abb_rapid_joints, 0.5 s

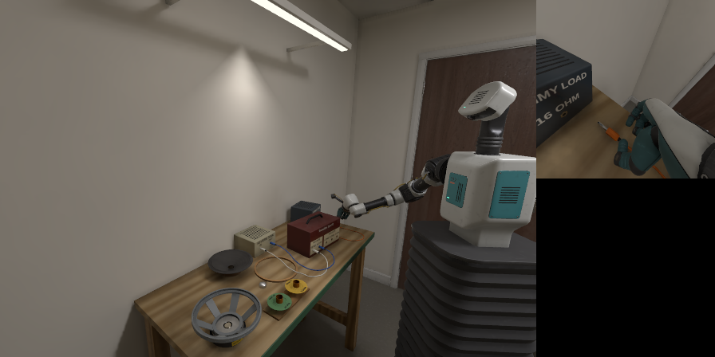R joints -20 57 93 12 -73 133, 321 -646 40, 35 -12 -93, -32 -95 0, 13, tips 17 27 106, 18 67 108, 6 43 74, -10 40 66, -21 39 59. Torso joints 439. Base. Camera 681 849 646, 5 -98 -22, -100 -5 0
MoveAbsJ [-20.3,56.8,92.6,11.5,-72.6,132.9], vmax, fine, tool0;
g_MoveTo 13.5;
Set_thumb [17.4,26.8,106.4];
Set_index [17.7,67.3,108.0];
Set_middle [6.4,43.3,74.3];
Set_ring [-9.8,40.2,65.8];
Set_little [-21.4,38.7,59.4];
Set_torso [438.8];
Set_base [0.0,0.0,0.0];

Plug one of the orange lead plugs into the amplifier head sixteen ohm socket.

MoveAbsJ [-10.4,46.7,80.3,3.2,-66.6,124.1], vmax, fine, tool0;
g_MoveTo 13.6;
Set_thumb [17.4,26.7,106.4];
Set_middle [5.7,43.2,73.8];
Set_ring [-9.9,40.2,65.2];
Set_little [-21.1,38.8,59.4];
Set_base [-0.1,0.0,0.0];
